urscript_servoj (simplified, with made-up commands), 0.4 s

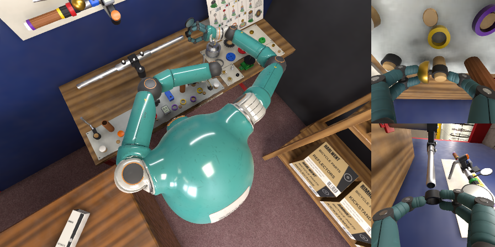R joints 40 76 -25 82 -4 55 74, 569 -308 186, 45 89 5, -11 0 99, 23, tips 0 -21 130, 12 19 131, -12 18 131. L joints 116 -10 -82 68 66 -88 14, 394 -255 35, 46 2 -89, 0 100 3, 48, tips 0 33 136, 12 -32 135, -12 -30 134. Torso joints 441. Base. Camera -67 134 932, 28 -21 -94, -54 -84 3
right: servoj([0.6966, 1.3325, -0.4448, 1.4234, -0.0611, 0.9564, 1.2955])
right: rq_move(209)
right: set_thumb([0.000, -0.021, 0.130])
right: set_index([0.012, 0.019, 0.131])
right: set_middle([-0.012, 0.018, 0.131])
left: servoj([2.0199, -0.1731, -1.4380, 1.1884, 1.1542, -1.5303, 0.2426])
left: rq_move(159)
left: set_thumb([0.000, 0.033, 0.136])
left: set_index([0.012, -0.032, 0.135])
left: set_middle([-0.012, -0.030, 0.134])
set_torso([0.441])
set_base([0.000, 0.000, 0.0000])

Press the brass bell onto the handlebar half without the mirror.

right: servoj([0.6960, 1.3329, -0.4443, 1.4243, -0.0608, 0.9560, 1.2950])
right: rq_move(239)
right: set_thumb([0.000, -0.009, 0.124])
right: set_index([0.012, 0.004, 0.122])
right: set_middle([-0.012, 0.007, 0.124])
left: servoj([2.0253, -0.1750, -1.4326, 1.1874, 1.1576, -1.5350, 0.2418])
left: rq_move(189)
left: set_thumb([0.000, 0.006, 0.122])
left: set_index([0.012, -0.010, 0.125])
left: set_middle([-0.012, -0.011, 0.125])
